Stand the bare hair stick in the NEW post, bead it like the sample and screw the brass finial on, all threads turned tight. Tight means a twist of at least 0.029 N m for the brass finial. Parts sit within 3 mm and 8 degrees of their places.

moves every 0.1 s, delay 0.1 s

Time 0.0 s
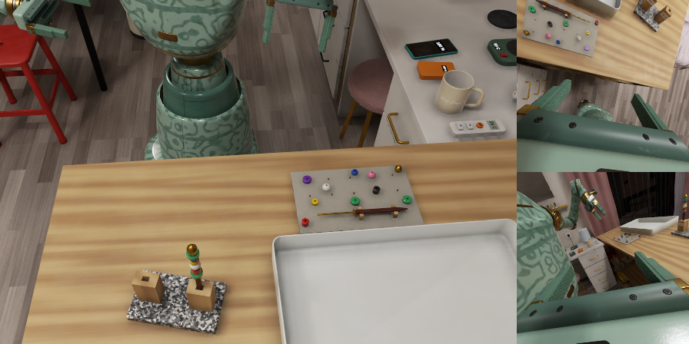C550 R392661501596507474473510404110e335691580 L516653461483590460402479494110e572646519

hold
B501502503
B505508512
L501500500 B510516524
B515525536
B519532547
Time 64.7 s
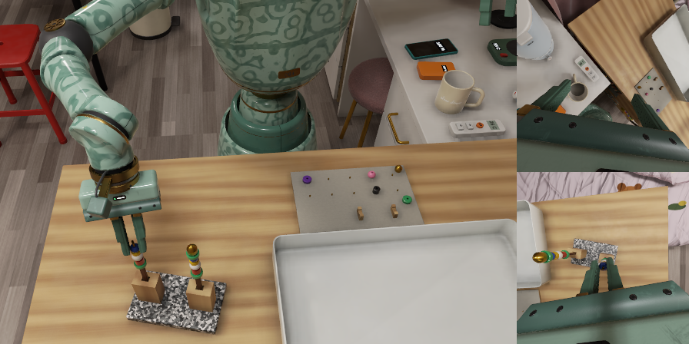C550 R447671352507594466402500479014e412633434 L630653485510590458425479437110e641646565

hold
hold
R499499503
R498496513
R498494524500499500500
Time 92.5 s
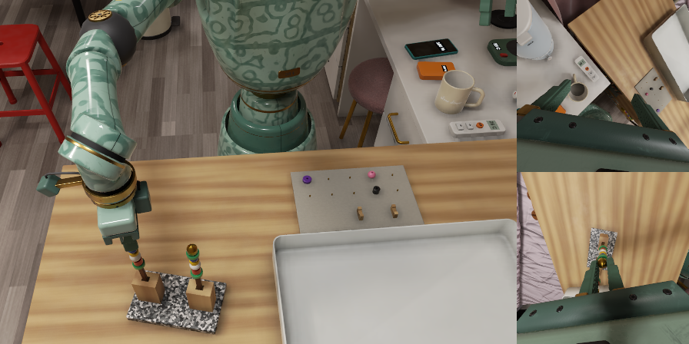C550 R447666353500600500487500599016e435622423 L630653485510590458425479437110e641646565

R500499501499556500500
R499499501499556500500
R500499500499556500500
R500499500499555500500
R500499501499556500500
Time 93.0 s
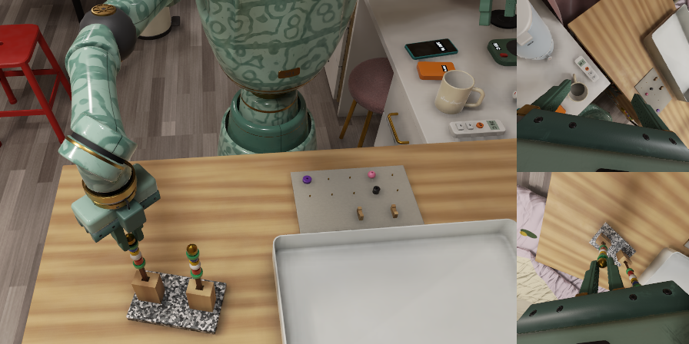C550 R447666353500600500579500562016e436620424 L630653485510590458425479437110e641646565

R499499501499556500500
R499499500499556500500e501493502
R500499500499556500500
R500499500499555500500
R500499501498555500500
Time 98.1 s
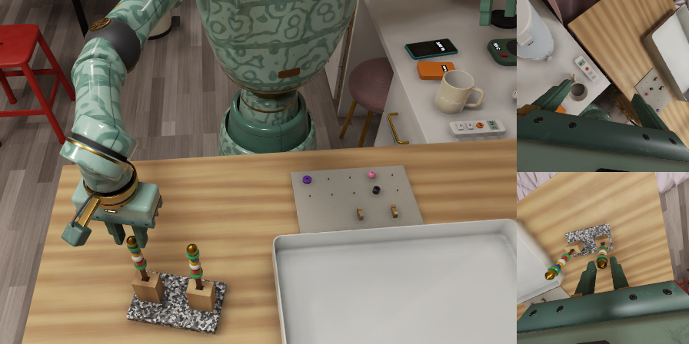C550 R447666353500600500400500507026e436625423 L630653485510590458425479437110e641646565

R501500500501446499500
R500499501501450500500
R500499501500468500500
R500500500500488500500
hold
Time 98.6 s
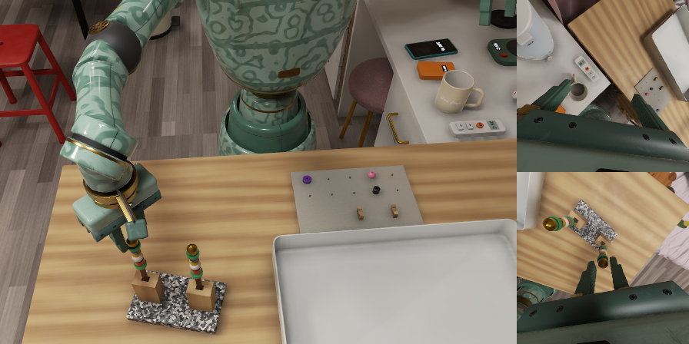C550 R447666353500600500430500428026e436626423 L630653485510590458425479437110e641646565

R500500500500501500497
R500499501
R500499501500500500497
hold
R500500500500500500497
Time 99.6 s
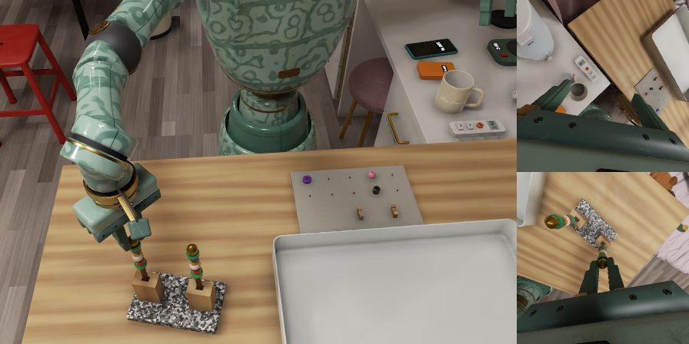C550 R447666353500600500431500427016e436626423 L630653485510590458425479437110e641646565

hold
hold
R499499500
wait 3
R499499501500522500500
R499499501499544500500
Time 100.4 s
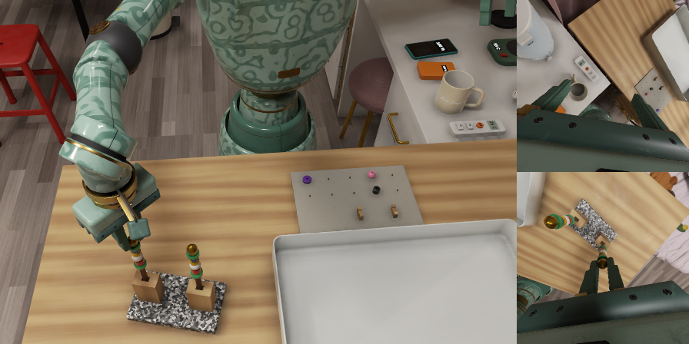C550 R447666353500600500429500430016e437626423 L630653485510590458425479437110e641646565

R500499501499553500500
R500499500499554500500
R500499500499554500500
R500499500499553500500e498494501
R499499501499553500500
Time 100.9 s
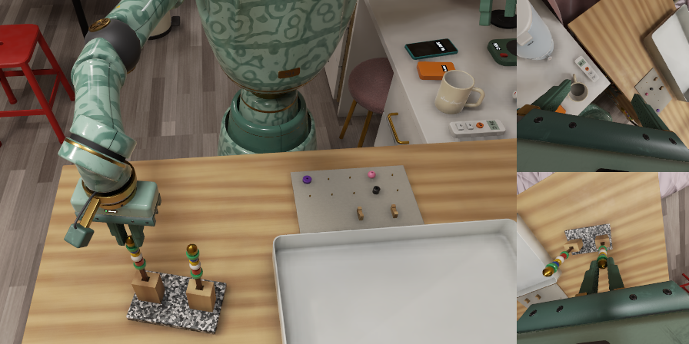C550 R447666353500600500402500519016e436625423 L630653485510590458425479437110e641646565

R499499501499554500500
R500499500499554501500
R500499500499554501500
R500499501499554500500
R499499501499554500500
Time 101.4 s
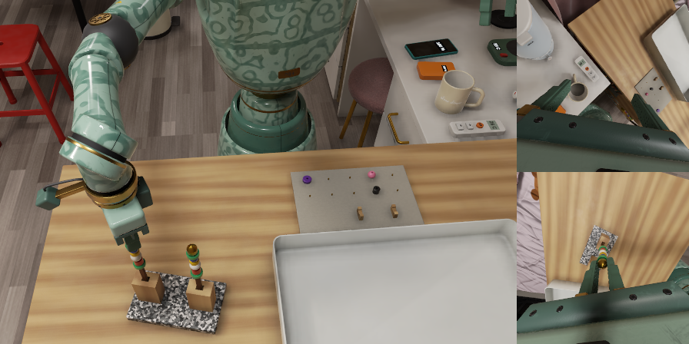C550 R447666353499600500462500593016e436623423 L630653485510590458425479437110e641646565

R499499500499553500500e500493501
R500499500499553500500
R500499500499553500500
R500499501499553500500
R499499501499554500500
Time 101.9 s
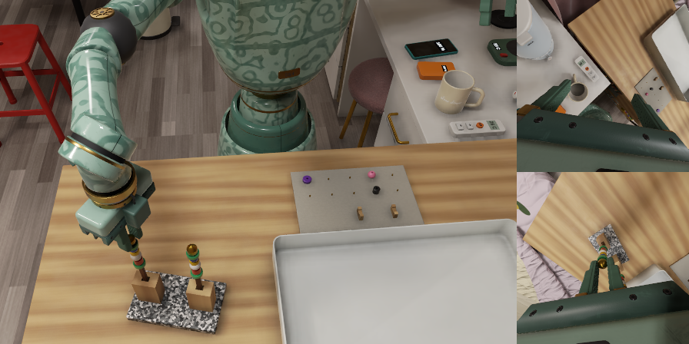C550 R447666353500600500556500583016e435621423 L630653485510590458425479437110e641646565

R499499500499554500500
R500499500499553500500
R500499500499553500500
R499499501499554500500e499493502
R500499501498554500500
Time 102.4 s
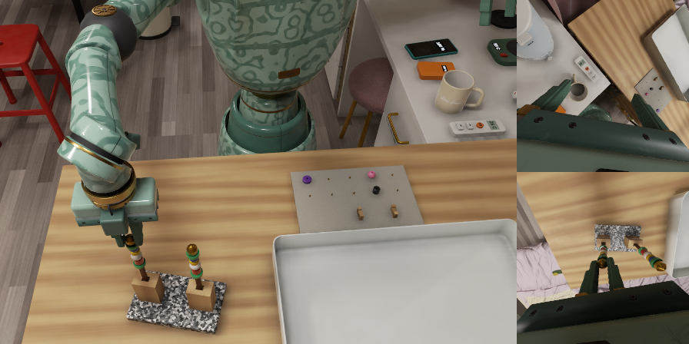C550 R447666353500600500600500499016e436620423 L630653485510590458425479437110e641646565

R500498501498554500500
R500499500499554500500
R499499500499554500500
R500499501499553500500
R500499501499553500500
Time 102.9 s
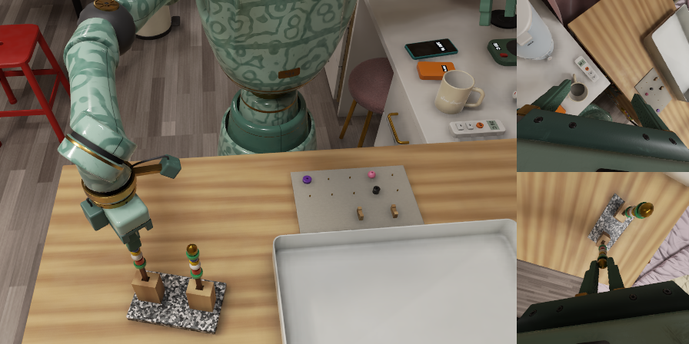C550 R447666353500600500553500415016e435617424 L630653485510590458425479437110e641646565

R500499500499553500500e504493501
R500499500499553500500
R499498500499550500500
R499499500499532500500
R500499500499512500500
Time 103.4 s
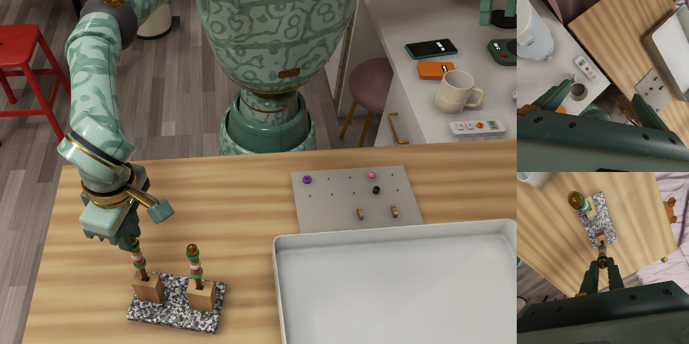C550 R447666353500600501464500407016e437615424 L630653485510590458425479437110e641646565

hold
hold
R499499500500500500509
hold
hold
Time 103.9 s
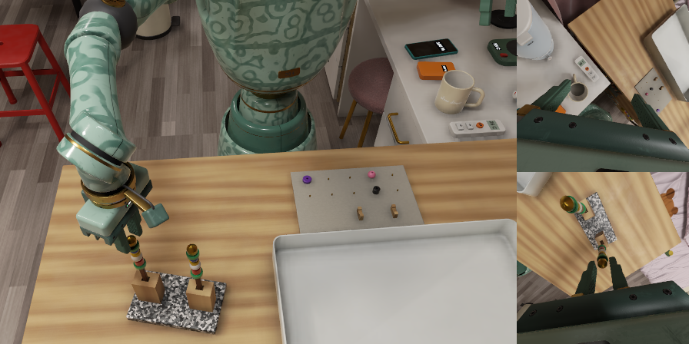C550 R447666353500600500460500408025e437614424 L630653485510590458425479437110e641646565

hold
R500499501500496500500
R500499501500478500500
R500500501500458500500
R500500501501449500500
R500500500501447500500
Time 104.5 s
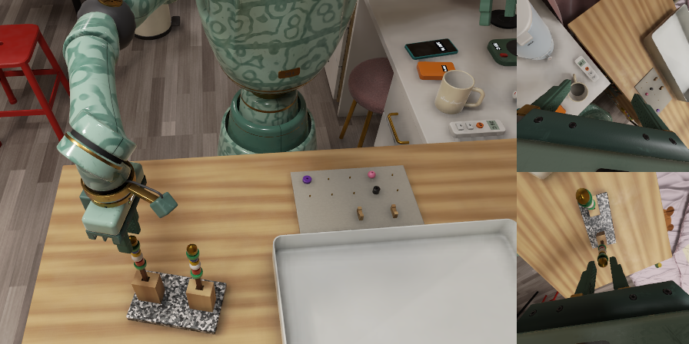C550 R447666353500600500491500400025e435615424 L630653485510590458425479437110e641646565

R500500500501447500500
R500500501501446500500
R500500501501446500500e500501499
R500499500501447500500
R500499500501447500500
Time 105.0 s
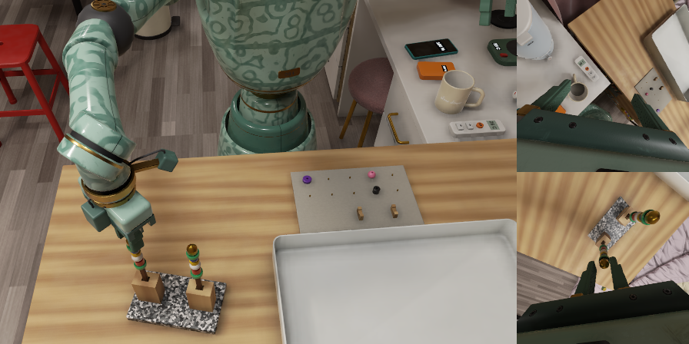C550 R447666353500600500578500437025e435617424 L630653485510590458425479437110e641646565

R500500501501446500500
R500500501501446500500
R500500500501447501500
R500500500501447501500
R500500501501447500500
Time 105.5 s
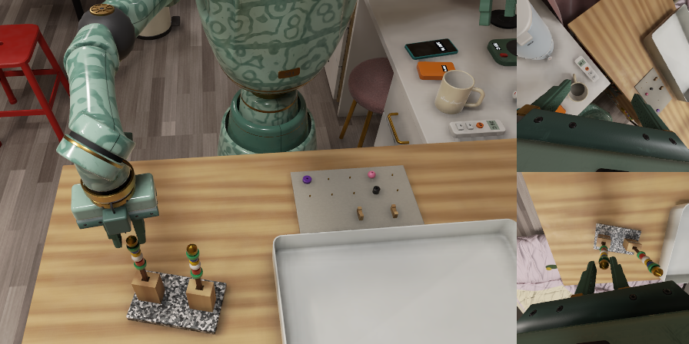C550 R447666353500600500595500530025e435620424 L630653485510590458425479437110e641646565

R500499501501446500500e499501500
R500500501501447500500
R501499500501447500500
R500500500501447500500
R500499500501446500500
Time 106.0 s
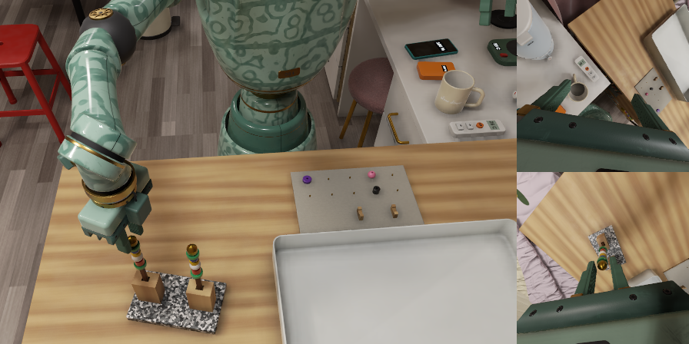C550 R447666353500600500528500596025e435622423 L630653485510590458425479437110e641646565

R499500501501446500500
R500500501501447500500
R500499500501447500500e500501501
R500499500501447500500
R500499500501447499500
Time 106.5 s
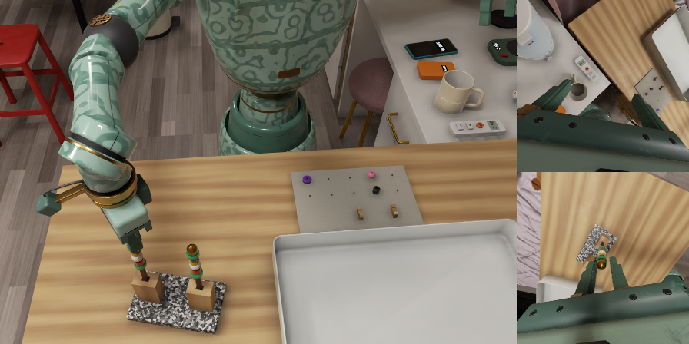C550 R447666353500600500435499576025e436624423 L630653485510590458425479437110e641646565

R500500501501447499500
R500500501500446500500
R500500500500446500500
R500500500501446500500
R500500500501447500500e502500500
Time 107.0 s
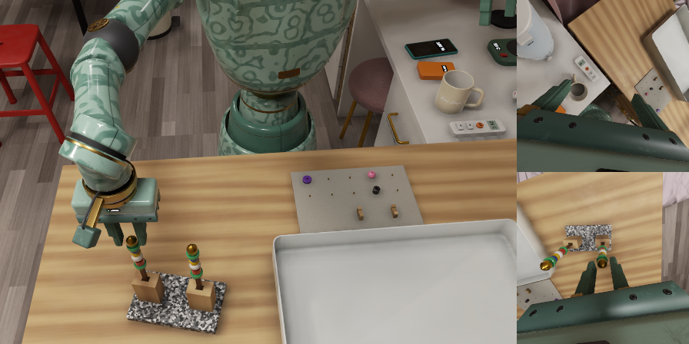C550 R447666353500600500401500487025e436626423 L630653485510590458425479437110e641646565

R500499501501450500500
R500499501500468500500
hold
hold
R499499500500500500497
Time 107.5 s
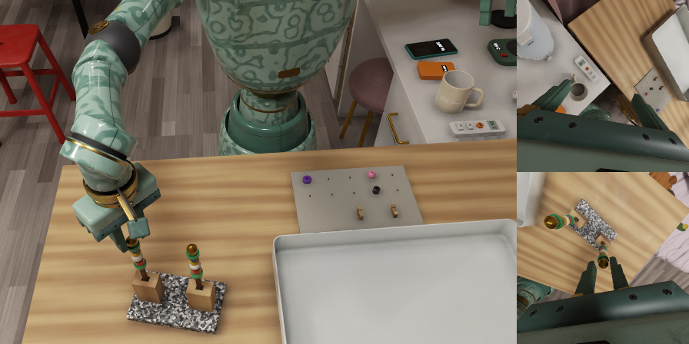C550 R447666353500600500431499428025e436626423 L630653485510590458425479437110e641646565

hold
hold
R500500501500501500497
hold
R500500500500500500497
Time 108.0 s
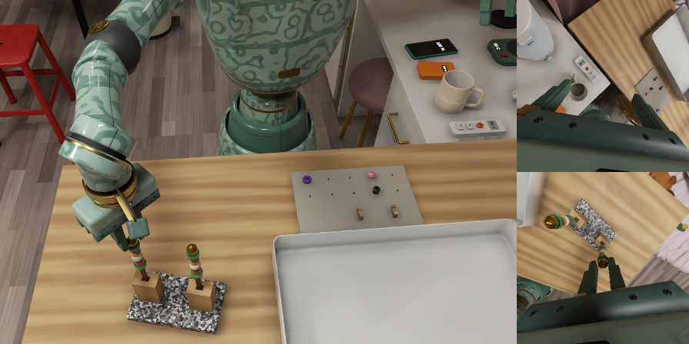C550 R447666353500600500430499428019e436626423 L630653485510590458425479437110e641646565

R500499500
R500499500500500500497
hold
R500499501
hold
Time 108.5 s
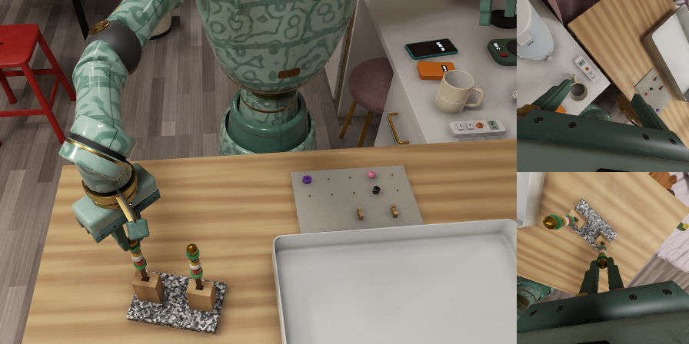C550 R447666353500600500430500428016e436626423 L630653485510590458425479437110e641646565

hold
hold
R500499500500522500500
R499499500499544500500
R500499501499553500500
R500499501499553500500
